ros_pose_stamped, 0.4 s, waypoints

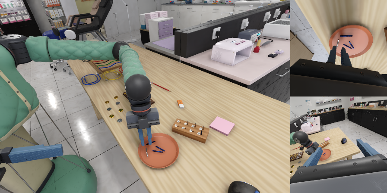R 691 -364 301, 89 40 -22, 43 -90 8, 110. L 778 -96 56, 7 -29 -95, 97 23 0, 16. Camera 865 -446 511, -16 80 -57, 99 13 -10
right_pose: {position: {x: 0.6909, y: -0.3641, z: 0.3013}, orientation: {x: -0.757, y: -0.196, z: -0.613, w: 0.108}}
right_gripper: {position: 0.1100}
left_pose: {position: {x: 0.7780, y: -0.0955, z: 0.0558}, orientation: {x: 0.613, y: 0.775, z: -0.091, w: 0.119}}
left_gripper: {position: 0.0157}

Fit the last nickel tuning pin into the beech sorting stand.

right_pose: {position: {x: 0.6914, y: -0.3645, z: 0.3008}, orientation: {x: -0.757, y: -0.196, z: -0.614, w: 0.107}}
left_pose: {position: {x: 0.7729, y: -0.0970, z: 0.0328}, orientation: {x: 0.603, y: 0.779, z: -0.105, w: 0.138}}
